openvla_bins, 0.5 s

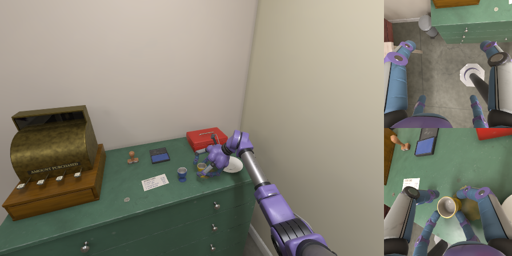R 53 213 919, -60 58 55, 72 69 5, 66, tips 0 -43 179, 43 0 179, 0 43 179, -43 0 179. L -457 209 209, -20 73 65, 47 -51 72, 195, tips 0 110 179, 110 0 179, 0 -110 179, -110 0 179. Camera 659, 0 -89 -46

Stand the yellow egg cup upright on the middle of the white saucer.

128 128 128 128 128 128 43 128 132 127 122 128 126 128 122 126 134 128 126 128 128 128 128 128 128 255 128 128 128 128 128 128 128 128 128 128 128 128
